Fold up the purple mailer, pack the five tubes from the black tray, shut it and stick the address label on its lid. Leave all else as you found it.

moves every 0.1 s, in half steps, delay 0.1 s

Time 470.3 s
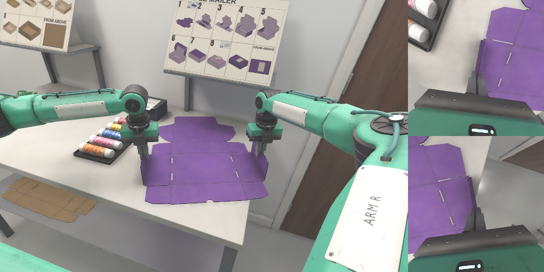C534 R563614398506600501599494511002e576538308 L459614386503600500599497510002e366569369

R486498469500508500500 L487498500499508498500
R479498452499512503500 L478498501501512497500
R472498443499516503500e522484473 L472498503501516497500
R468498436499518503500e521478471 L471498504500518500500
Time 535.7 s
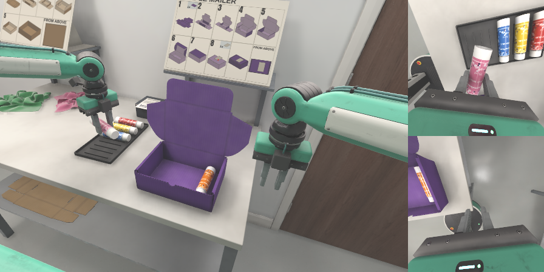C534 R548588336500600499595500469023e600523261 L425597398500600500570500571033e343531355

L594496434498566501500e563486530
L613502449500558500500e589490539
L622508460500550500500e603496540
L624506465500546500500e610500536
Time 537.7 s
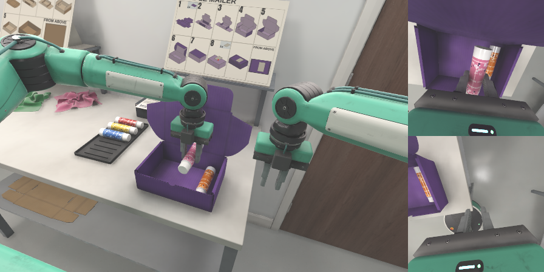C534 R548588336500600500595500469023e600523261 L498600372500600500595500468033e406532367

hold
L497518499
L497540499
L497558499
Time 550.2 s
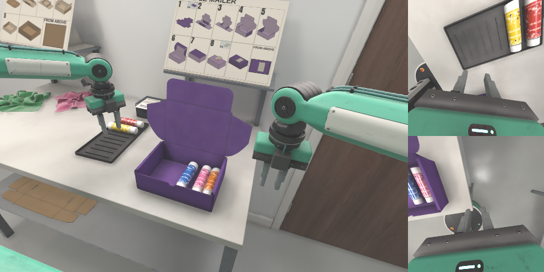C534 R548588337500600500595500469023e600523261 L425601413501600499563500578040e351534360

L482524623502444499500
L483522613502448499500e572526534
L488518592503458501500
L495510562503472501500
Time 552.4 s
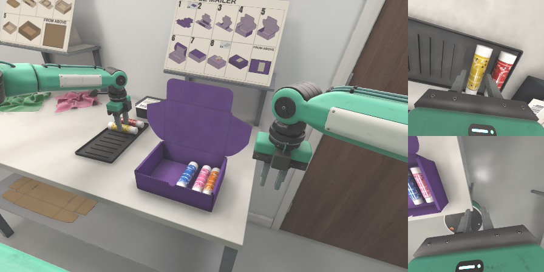C534 R548588337500600499595500469023e600523261 L422622444500600500519500598046e368547369

hold
hold
L501498497
L499498498500500500460
L499498498500500500460
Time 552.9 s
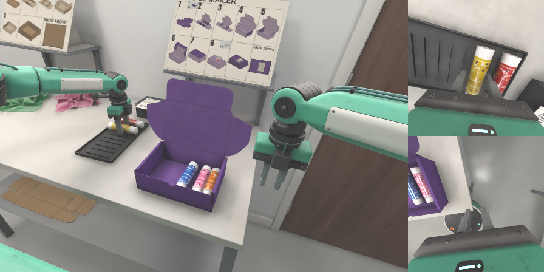C534 R548588336500600500595500469023e600523261 L422624444500600500519500598046e368548369

L499498498500500500460
hold
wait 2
L499494498
L499468498
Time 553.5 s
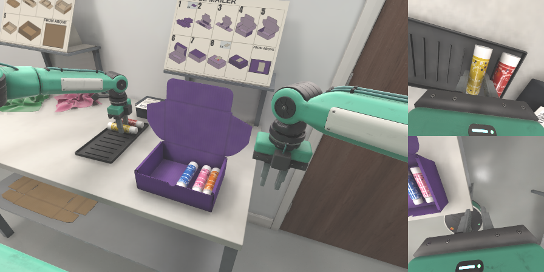C534 R548588336500600500595500469023e600523261 L422623444500600500519500598033e368548369

L500434496
L500402484500506500500e495454491
L503392467500514500500e483448484
L508414430500530500500e461452478
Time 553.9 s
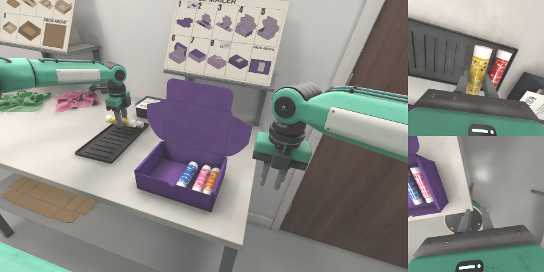C534 R548588336500600499595500469023e600523261 L422608442500600500522500598033e365539367

L513448398500546500500e445464473
L514472382500554500500e439478471
L515484374498556501500e445486473
L517490371498558501500e453490475
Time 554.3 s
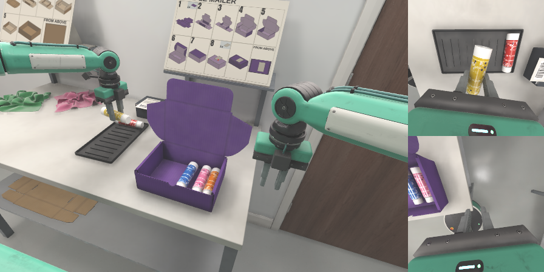C534 R548588336500600500595500469023e600523261 L425598420500600501553499585033e351532360

L522492375498558501500e464492479
L539494382498562501500e489496492
L562496395498566501500e517494507
L590502422498564501500e557494526
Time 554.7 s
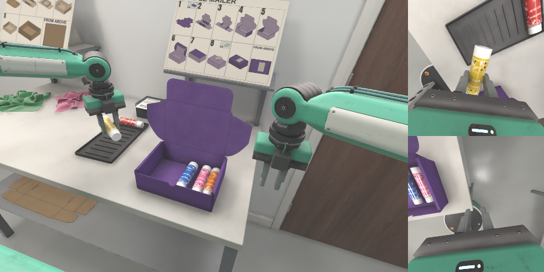C534 R548588336500600500595500469023e600523261 L432596394500600501585500553033e348530357

L613508449497560499500e589496539
L623512464497558499500e606500541
L624510468500558500500e610504536
L622508469502556499500e614508530
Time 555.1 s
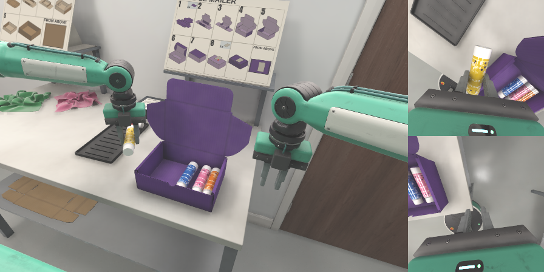C534 R548588337500600499595500469023e600523261 L456598384499600500599501510033e369529365

L618508471501554497500e612510522
L600508476501546497500
L576506482502536499500
L542502489500520500500
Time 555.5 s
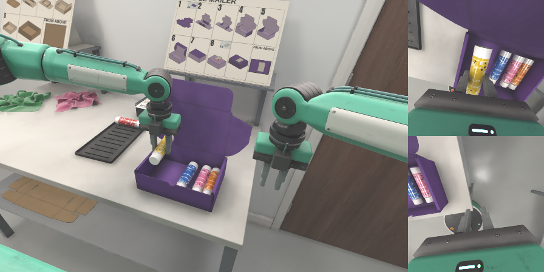C534 R548588336500600500595500469023e600523261 L479600378500600500596500473033e389531368

hold
hold
hold
hold
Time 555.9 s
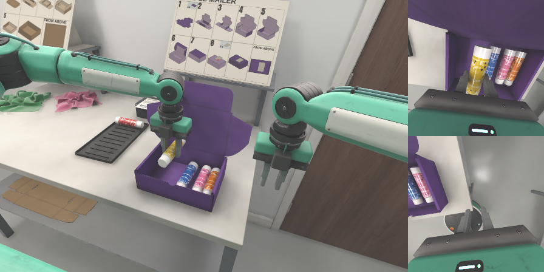C534 R548588336500600500595500469023e600523261 L483600377500600500595500468033e391532368

hold
hold
L495498498
hold
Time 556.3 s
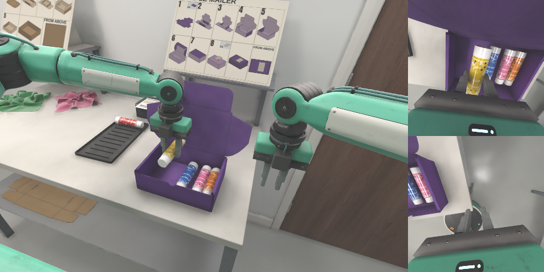C534 R548588336500600500595500469023e600523261 L483600377500600500595500468033e391532368

hold
hold
L499516498
L499538498
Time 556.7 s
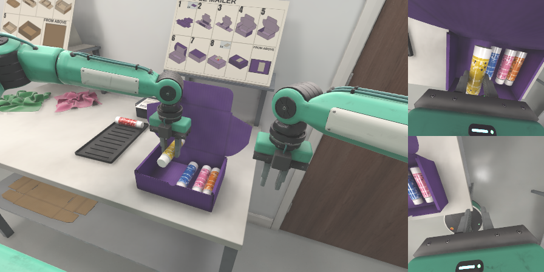C534 R548588336500600500595500469023e600523261 L483602377500600500595500468033e391532369

L497558499
L498568501e509532509
L498574501e509534509
L502570499e511536508
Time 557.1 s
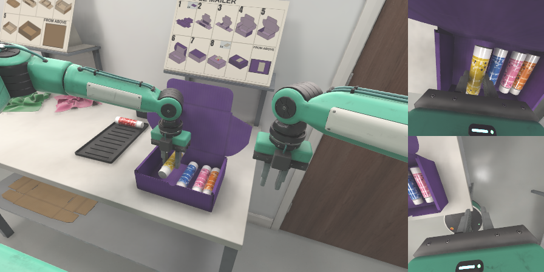C534 R548588336500600500595500469023e600523261 L483616377499600500595501468033e392539370

L512550493
L524528490
L518510491
hold
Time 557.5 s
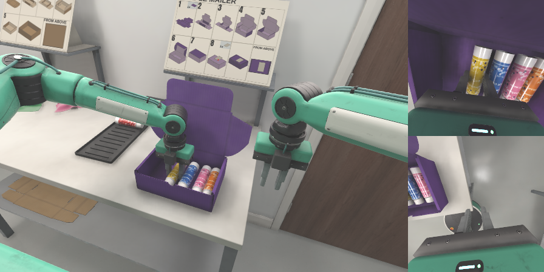C534 R548588336500600500595500469023e600523261 L486624376499600500595501468033e397543371

L497498499501500497500
hold
hold
L499498498500500500514
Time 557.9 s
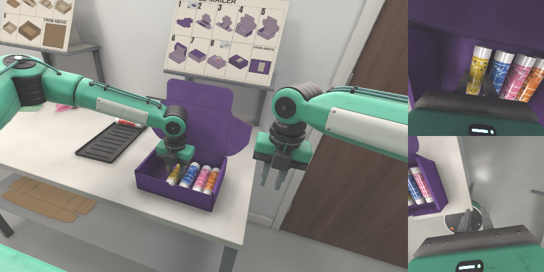C534 R548588336500600500595500469023e600523261 L486624376500600500595500468033e396544371

L499498498500500500507
hold
hold
hold
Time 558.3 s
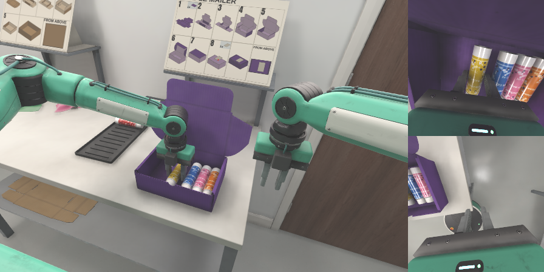C534 R548588336500600500595500469023e600523261 L486624376500600500595500468040e396544371

hold
L497494499
L497466499
L497430499
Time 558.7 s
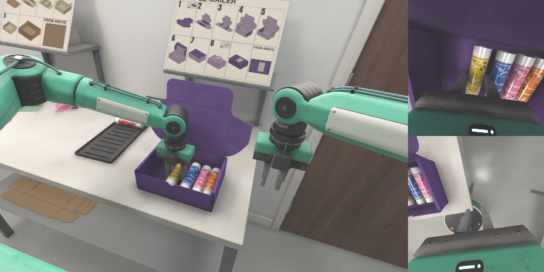C534 R548588336500600499595500469023e600523261 L486621376500600500595500468040e396542371

L491398500500498500500e487448489
L476386502500490500500e472440486
L436410512500474500500e438452486
L396448522500458500500e404474486
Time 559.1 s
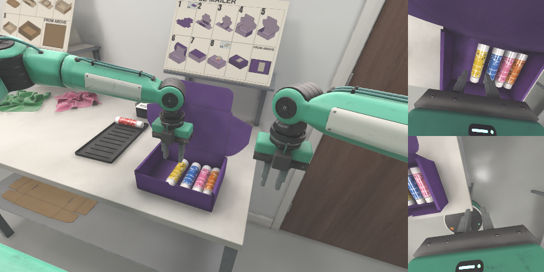C534 R548588336500600500595500469023e600523261 L480600377500600501597500477040e388531368

L373476529498448501500e389488482
L370488529498446501500e386496477
L370492529500444500500e387500472
L371494530500444500500e392506467
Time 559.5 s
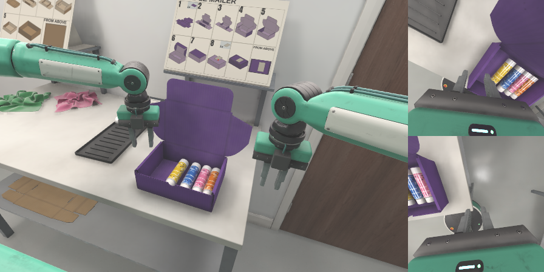C534 R548588336500600500595500469023e600523261 L453597384500600500599500517040e362529363

L376496539500444500500e403508463
L385500552500442500500e424512468
L419506582498444501500
L456514609498448501500
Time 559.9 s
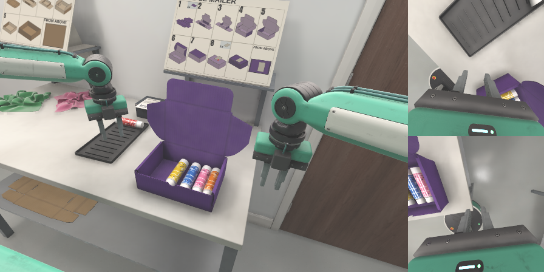C534 R548588336500600500595500469023e600523261 L430597397501600500583499556040e346531357

L481522626501450502500
L490522630501452502500e561516533
L492520629500452500500e573516536
L494520628502452499500e581524536
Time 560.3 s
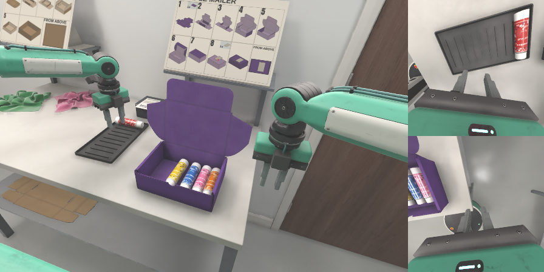C534 R548588337500600500595500469023e600523261 L426602424500600499556501583040e357535363

L495522630503452501500e595534538
L495522627503456501500e611542538
L495518609503462501500
L496514582503470501500
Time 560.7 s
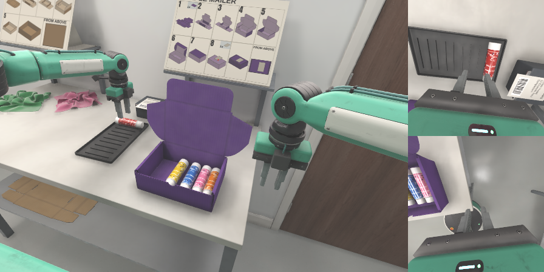C534 R548588337500600499595500469023e600523261 L424606451500600499526501597040e377543370

L500508543503484501500
L502502512
hold
L501498497502500499500
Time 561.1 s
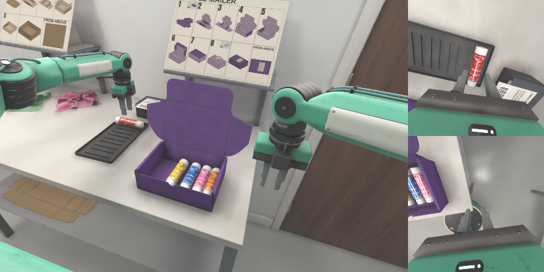C534 R548588336500600500595500469023e600523261 L424607457500600500519500598040e385547372

hold
L503502496500500500506
L505516497
L507532496
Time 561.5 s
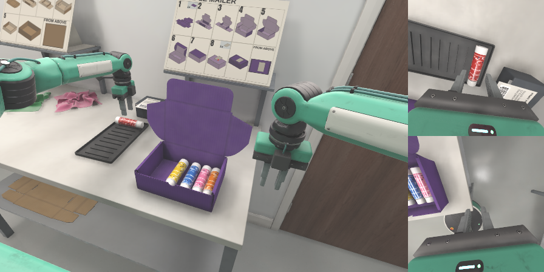C534 R548588336500600500595500469023e600523261 L425609457500600500518500598046e386548372

L505550497
L504558498
L503556496
L500542496
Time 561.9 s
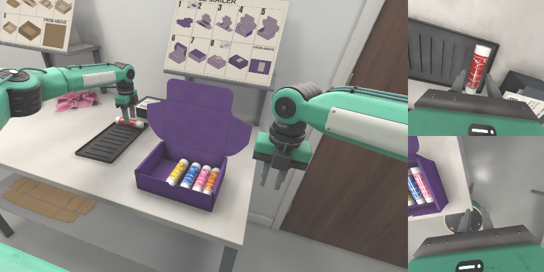C534 R548588336500600499595500469023e600523261 L426621457500600500518500598046e387554373

L498522496
hold
hold
hold
L498504496500500500460
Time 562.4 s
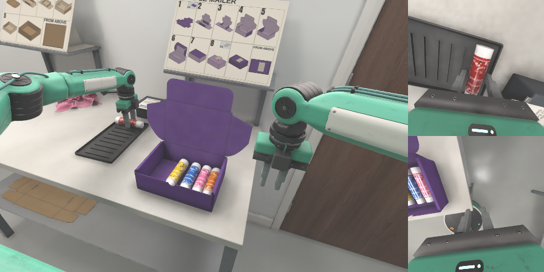C534 R548588336500600500595500469023e600523261 L426623457500600500518500598046e386555373

L498504496500500500460
L498504496498500501461
hold
hold
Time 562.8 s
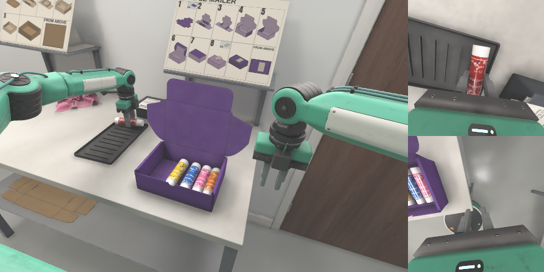C534 R548588336500600500595500469023e600523261 L426623457500600501518499598033e386555373

hold
L498488496e510492497
L498456496e509476495
L499416489500504500500e497456495
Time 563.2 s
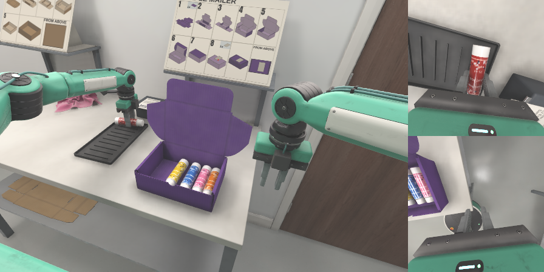C534 R548588337500600499595500469023e600522261 L426621457500600500518500598033e386552372

L499390473500510500500e476442488
L501396447500518500500e449436484
L502434415500528500500e420444477
L504468393500538500500e412460475
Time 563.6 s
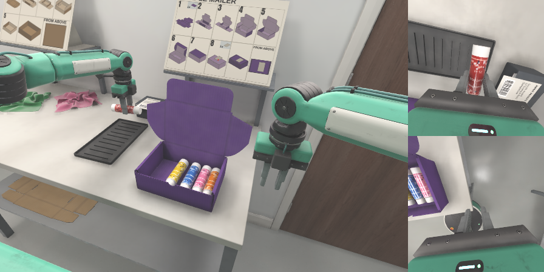C534 R548588336500600500595500469023e600523261 L426601449500600501528499596033e373538369

L506484379497544499500e411474468
L508488371497546499500e420480468
L506490367497548499500e429484470
L508492366498550501500e438488469
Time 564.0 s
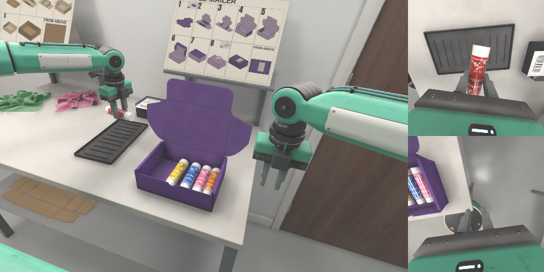C534 R548588336500600499595500469023e600523261 L428598423500600501558499582033e354532361

L511492367498550501500e449492473
L521494373498552501500e470494482
L550498390498560501500e505494502
L584504412498568501500e546496523
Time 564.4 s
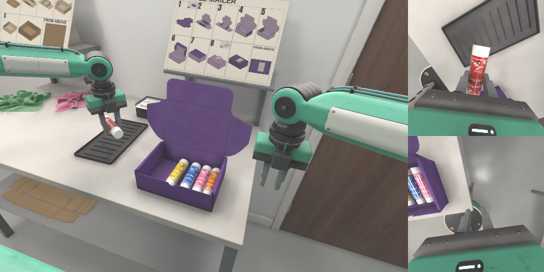C534 R548588336500600500595500469023e600523261 L431596396500600501584499554033e347530357

L611510441498570501500e583498537
L622512462498570501500e606502541
L627510471500570500500e614508539
L621510472499566498500e610512532
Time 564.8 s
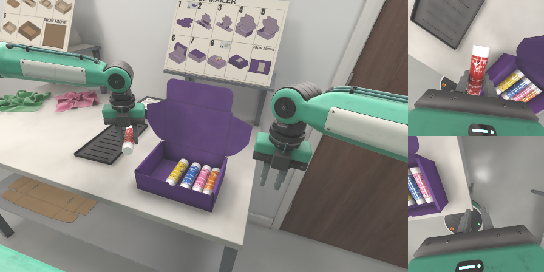C534 R548588337500600499595500469023e600523261 L455598384499600500600501504033e368530365

L600510476499554498500e595510522
L572506482501538497500
L536502490502520499500
hold
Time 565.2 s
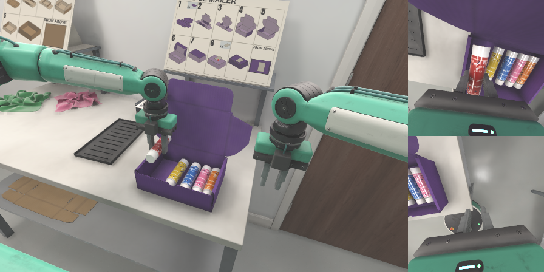C534 R548588336500600500595500469023e600523261 L475600379500600500595500469033e383531368

hold
L497498499
L500502500
L498518501
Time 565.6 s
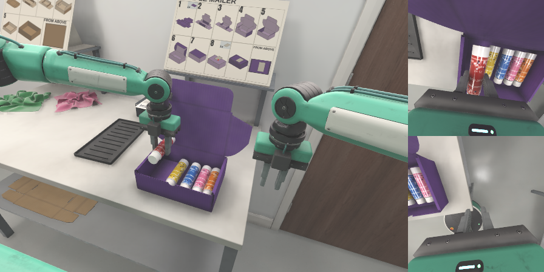C534 R548588336500600500595500469023e600523261 L475600380500600501595500468033e384532368

L496538500
L496556500
L496566500
L497568499e509534509
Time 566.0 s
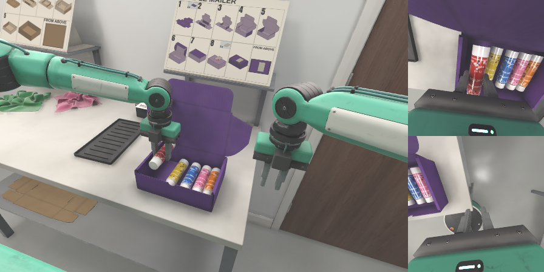C534 R548588336500600500595500469023e600523261 L475610380500600500595500468033e384538370

L499564498e511532508
L504550495e514524506
L509534495
L505516497
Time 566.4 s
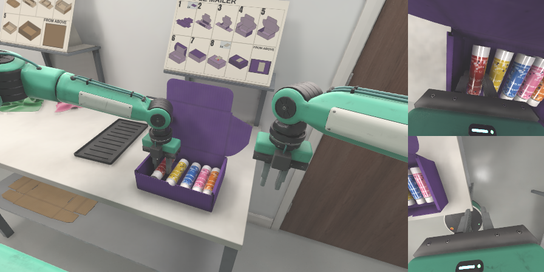C534 R548588336500600500595500469023e600523261 L476623380500600500595501468033e387542371

hold
hold
hold
L496500497497500499514
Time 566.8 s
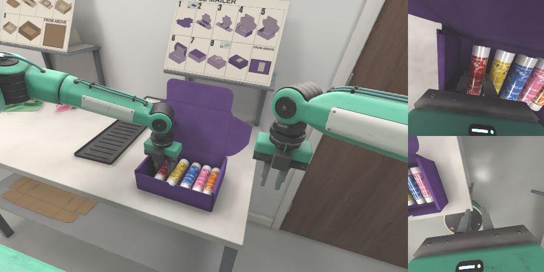C534 R548588336500600500595500469023e600523261 L476624380500600501595500468033e387543371

L496500497497500499507
L499498498500500500500
hold
hold
